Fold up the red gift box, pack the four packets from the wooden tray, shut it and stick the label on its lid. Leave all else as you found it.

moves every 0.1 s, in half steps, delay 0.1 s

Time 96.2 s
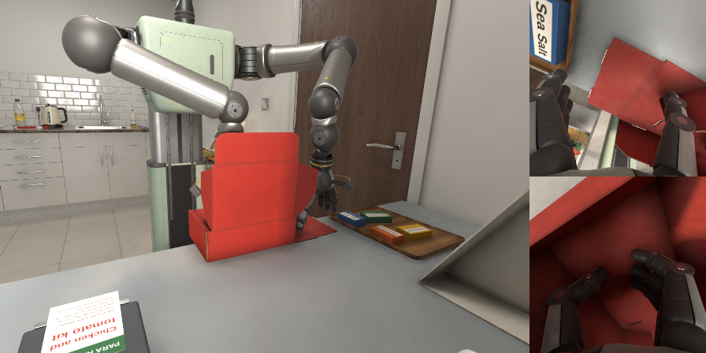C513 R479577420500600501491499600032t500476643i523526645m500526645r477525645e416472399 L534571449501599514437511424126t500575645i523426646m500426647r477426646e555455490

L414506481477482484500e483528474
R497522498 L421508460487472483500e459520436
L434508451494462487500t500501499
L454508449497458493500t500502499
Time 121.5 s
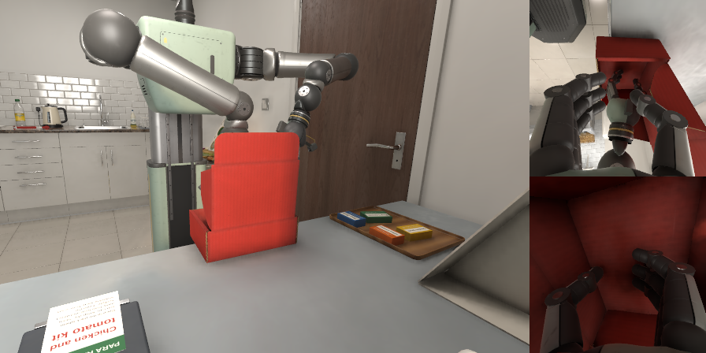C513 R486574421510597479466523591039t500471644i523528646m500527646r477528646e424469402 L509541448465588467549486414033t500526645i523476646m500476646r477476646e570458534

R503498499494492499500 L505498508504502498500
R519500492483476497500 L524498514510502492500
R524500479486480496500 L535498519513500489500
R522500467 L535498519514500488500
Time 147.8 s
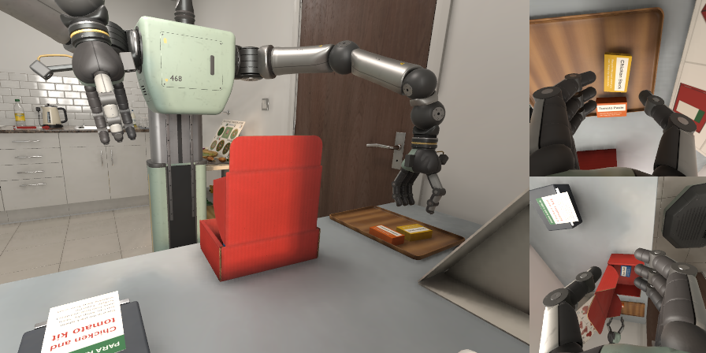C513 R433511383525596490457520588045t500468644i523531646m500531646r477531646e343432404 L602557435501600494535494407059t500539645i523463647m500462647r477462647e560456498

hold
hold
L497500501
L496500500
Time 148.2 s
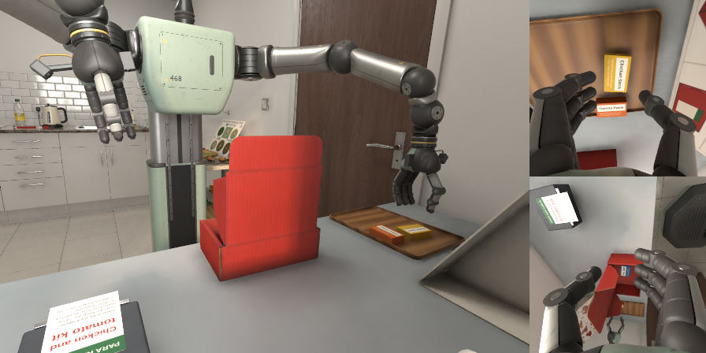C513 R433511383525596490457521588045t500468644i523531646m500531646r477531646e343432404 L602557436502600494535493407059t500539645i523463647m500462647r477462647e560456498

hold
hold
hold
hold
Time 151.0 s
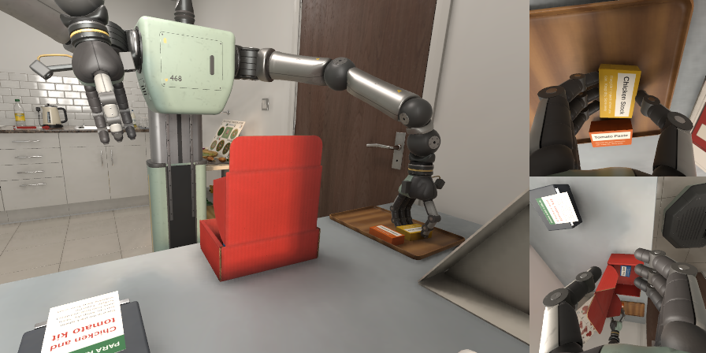C513 R433511383525596490457520588045t500468644i523531646m500531646r477531646e343432404 L603573436502600494534493406046t500532644i523469646m500469646r477469646e557468494

L490430501
L481422500
L470414496
L468418495
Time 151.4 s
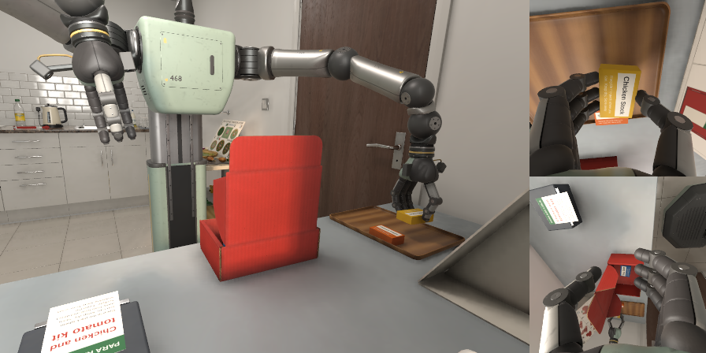C513 R433511383525596490457520588045t500468644i523531646m500531646r477531646e343432404 L601558435503600493534493406046t500532644i523469646m500469646r477469646e561456500

L479448497
L491480499
hold
hold
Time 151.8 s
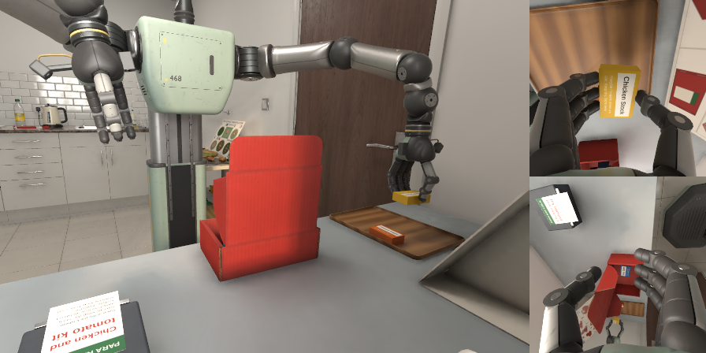C513 R433511383525596490457521588045t500468644i523531646m500531646r477531646e343432404 L597549434503600494534493406046t500532644i523469646m500469646r477469646e562452501

hold
hold
hold
L498496503
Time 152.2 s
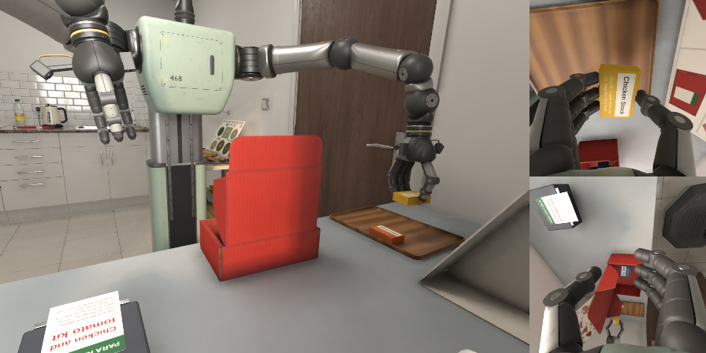C513 R433511383525596490457520588045t500468644i523531646m500531646r477531646e343432404 L597549434502600494534493406046t500532644i523469646m500469646r477469646e562452501

hold
L498498503
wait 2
L447496508500498500500
L392496513500496500500
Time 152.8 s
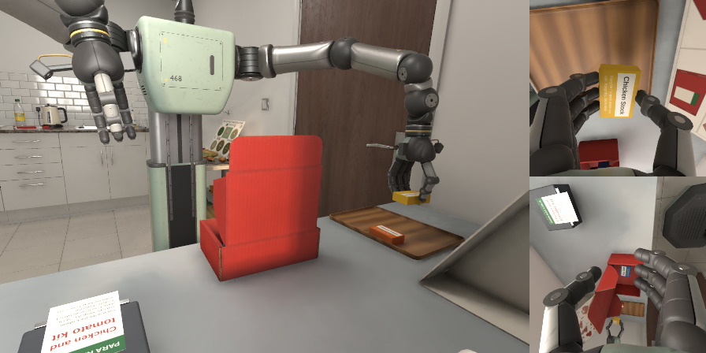C513 R433511383525596490457520588045t500468644i523531646m500531646r477531646e343432404 L596549434503600494534493406046t500532644i523469646m500469646r477469646e563452504

L371494516500494500500
L374494516500494500500e507492520
L375496514500496500500e502492508
L375498514500496500500
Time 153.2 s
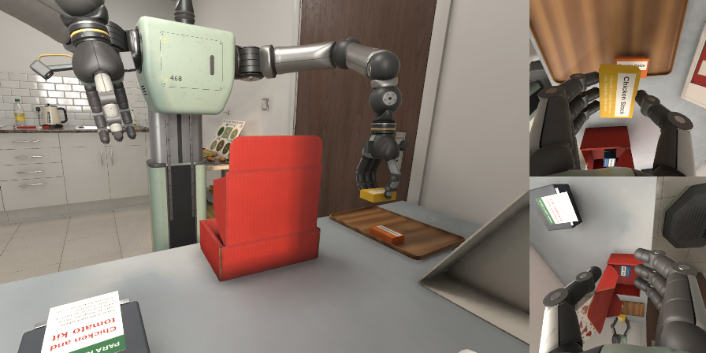C513 R433511383525596490457521588045t500468644i523531646m500531646r477531646e343432404 L572548437503600493538493408046t500532644i523469646m500469646r477469646e565450511

L376496512502494501500
L378496513502494501500
L376496512499496502500
L377496511499496502500
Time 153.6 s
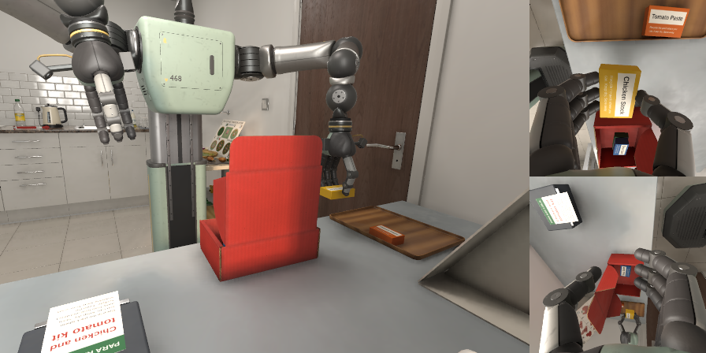C513 R433511383525596490457520588045t500468644i523531646m500531646r477531646e343432404 L542548440504600494542493409046t500532644i523469646m500469646r477469646e564451507

L381498497502494501500e472498434
L384500480502492501500e455480412
L393502461500488500500e444482406
L401504443500486500500e437494407
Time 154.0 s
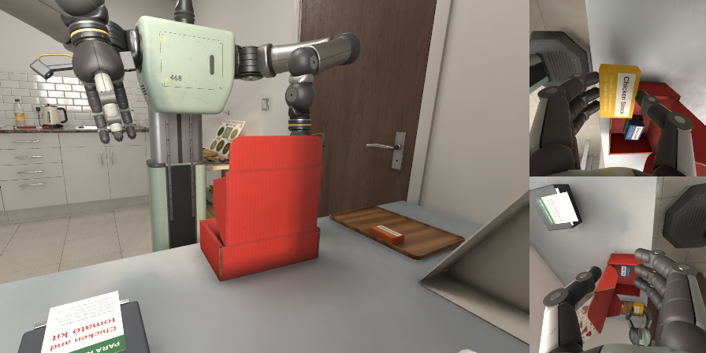C513 R433511383525596490457520588045t500468644i523531646m500531646r477531646e343432404 L516548437504600494546493412046t500532644i523469646m500469646r477469646e555448491

L431508433500488500500
L461512425500492500500
L498522425
L523536430
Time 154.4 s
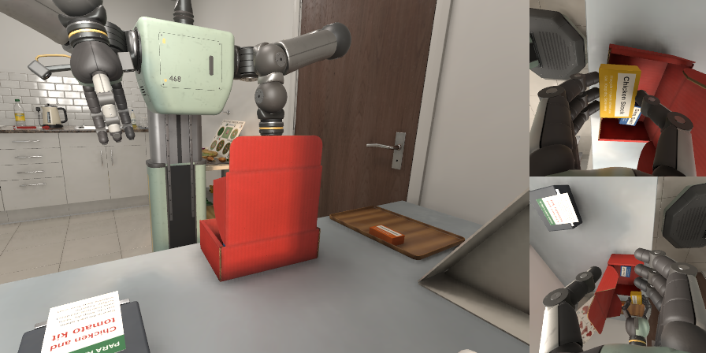C513 R433511383525596490457521588045t500468644i523531646m500531646r477531646e343432404 L503551421504600495553493416046t500532644i523469646m500469646r477469646e543451476

L526554453
L517568475497500501500
L508572491
L504566498
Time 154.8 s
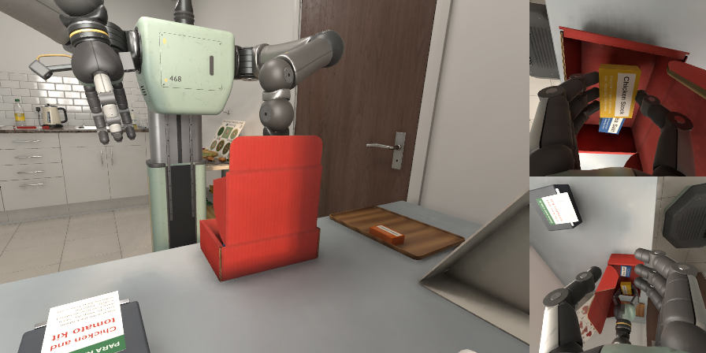C513 R433511383525596490457520588045t500468644i523531646m500531646r477531646e343432404 L508564412504600495554494416046t500532644i523469646m500469646r477469646e539460472

L502552501
L502538504t500492499i500505499m500504499r500504499
L502520504t500497500i500502500m500502500r500501500
Lt500501500i500499500m500499500r500499500
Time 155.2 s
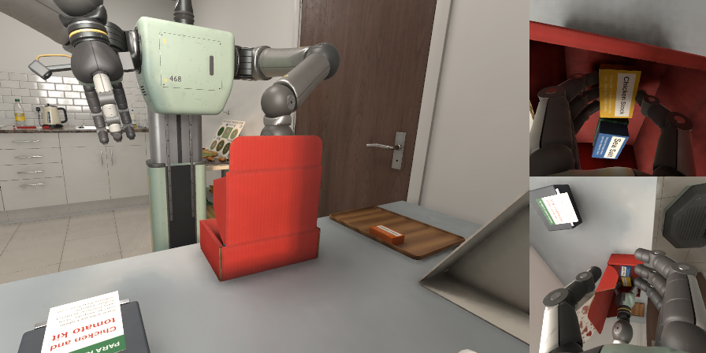C513 R433511383525596490457521588045t500468644i523531646m500531646r477531646e343432404 L508575412504600495554493416046t500533645i523469646m500469646r477469646e538465471

hold
Lt500501500i500499500m500499500r500499500
R501498503 Li500499500m500499500r500499500
Lt500502500i500497500m500497500r500497500
Lt500503500
Lt500502500
hold
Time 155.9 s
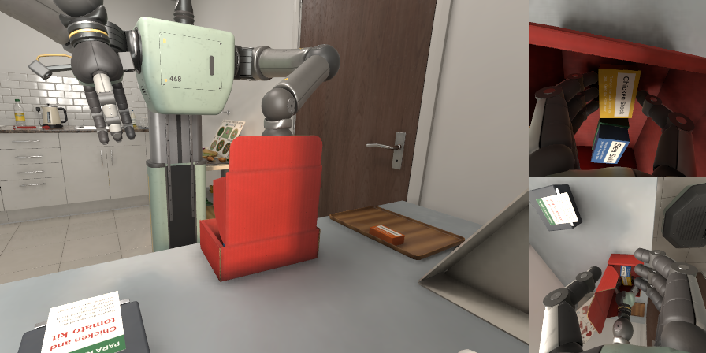C513 R433511383525596490457520588045t500468644i523531646m500531646r477531646e343432404 L508575411504600494553493416054t500537645i523465647m500465646r477465646e538465471

Lt500501500
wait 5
L502498504
hold
hold
hold
L501454503
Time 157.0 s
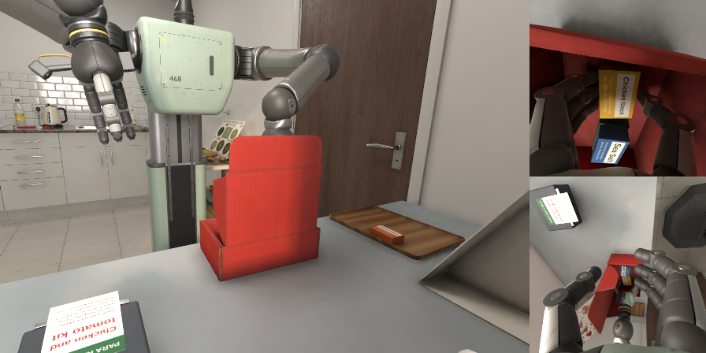C513 R433511383525596490457520588045t500468644i523531646m500531646r477531646e343432404 L508575412504600494553493416054t500537645i523465647m500465646r477465646e538465471

L499412506
L493400519
L484412539
L479430562
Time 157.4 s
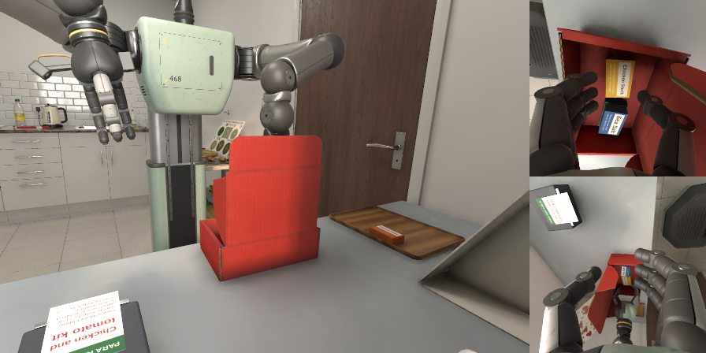C513 R433511383525596490457520588045t500468644i523531646m500531646r477531646e343432404 L506556415504600494553492416054t500537645i523465647m500465646r477465646e543454475

L481450582e531458535
L512468589e540454550
L552480585t500502500i500499500m500499500r500499500
L581488572502502501500
